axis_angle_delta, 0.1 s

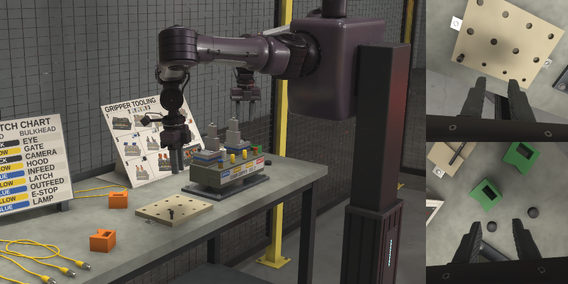R 550 -290 161, 0 0 -100, -70 -71 0, 38. L 379 298 135, -8 -4 -100, 31 -95 1, 28. Base. Camera -726 1569 657, 59 -77 -25, -79 -61 1

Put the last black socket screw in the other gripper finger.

right position: 0.0 0.0 0.0
left position: -1.9 4.4 -2.3; rotation: 0.16 0.10 -0.98 2.5
base: 0.0 0.0 0.0
